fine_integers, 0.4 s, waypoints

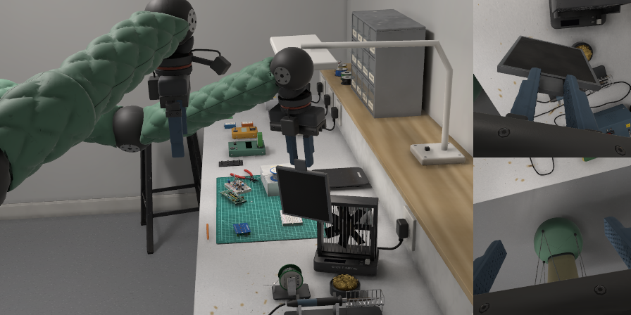R 733 -101 445, 0 0 -100, 0 -100 0, 110. L 975 116 305, 9 9 -99, 83 -56 3, 27. Camera 823 -1182 818, 1 93 -36, 100 -3 -5
73341,-10085,44479,31412,0,-29,11000,97523,11614,30508,-27384,-14586,-1861,2656

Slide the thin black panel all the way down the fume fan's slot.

73388,-9991,44576,31404,-4,-14,11000,106634,15012,29907,-25460,-19217,-74,0
